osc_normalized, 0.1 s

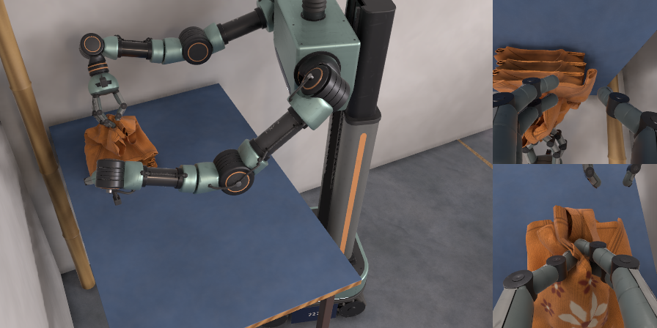R 646 -10 161, -18 61 -77, 96 28 0, 0, tips 0 -5 143, 12 7 149, -12 16 144. L 670 167 104, 18 -71 -69, 97 24 0, 43, tips 0 34 145, 12 -25 147, -12 -27 147. Base. Camera 437 1337 1201, -11 -72 -68, -99 15 0

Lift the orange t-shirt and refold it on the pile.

[0.002, -0.009, 0.012, 0.006, 0.006, 0.000, 1.00, 0.000, 0.000, 0.000, 0.000, 0.000, 0.000, 0.000, 0.000, 0.000, 0.033, -0.019, 0.002, 0.002, 0.002, -0.007, 0.53, 0.000, 0.000, 0.000, 0.000, 0.014, -0.003, 0.000, 0.016, -0.003, 0.000, 0.000, 0.000]
